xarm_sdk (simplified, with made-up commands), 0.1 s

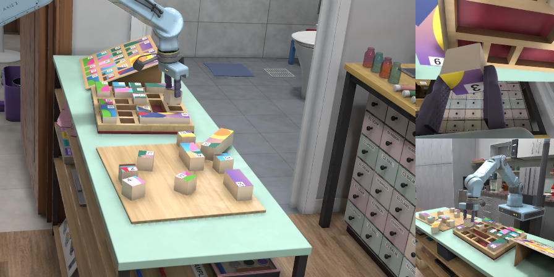R 682 272 105, 11 7 -99, -53 85 0, 38. Base. Camera 678 -1659 763, 6 92 -39, 99 -3 10
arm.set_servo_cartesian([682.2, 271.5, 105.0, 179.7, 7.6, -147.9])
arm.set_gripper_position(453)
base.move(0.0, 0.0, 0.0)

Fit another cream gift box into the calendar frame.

arm.set_servo_cartesian([695.7, 313.3, 101.9, 180.0, 7.8, -163.0])
arm.set_gripper_position(386)
base.move(0.0, 0.1, 0.0)
